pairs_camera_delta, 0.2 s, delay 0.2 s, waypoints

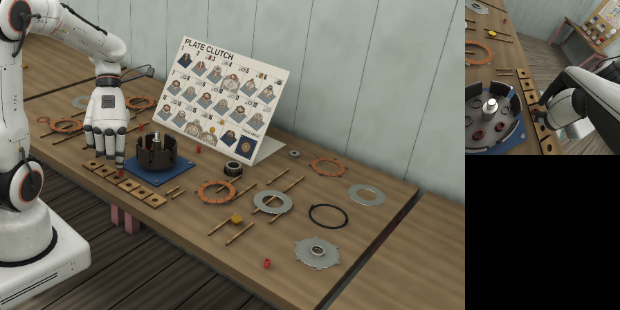R -305 12 1382, -4 86 51, 12 51 -85, 6, tips 21 47 177, 22 86 179, 9 62 105, -14 57 94, -30 56 85. Base. Camera 802, 7 -86 -51

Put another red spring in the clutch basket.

position x=+0 y=-4 z=-2 rotation rx=-0.3 ry=-10.0 rz=+0.2 grip=-1 thumb thumb_x=+0 thumb_y=+0 thumb_z=+0 index index_x=+0 index_y=+0 index_z=+0 middle middle_x=+0 middle_y=+0 middle_z=+0 ring ring_x=+0 ring_y=+0 ring_z=+0 little little_x=+1 little_y=+0 little_z=-1 | base forward=+1 left=-1 turn_left=+0.0
